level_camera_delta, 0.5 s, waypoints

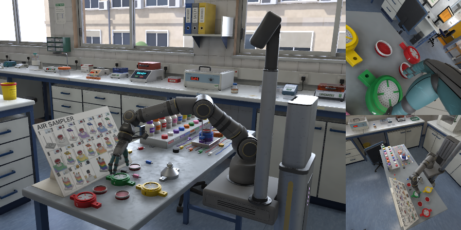R -211 544 1282, 0 100 1, -47 1 -88, 81, tips 13 -10 103, 18 88 104, 3 90 105. Base. Camera 606, 0 24 97, 100 -1 0

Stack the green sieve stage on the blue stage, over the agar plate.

R499539499499499500500t500500500i500501500m500500500 B500500500
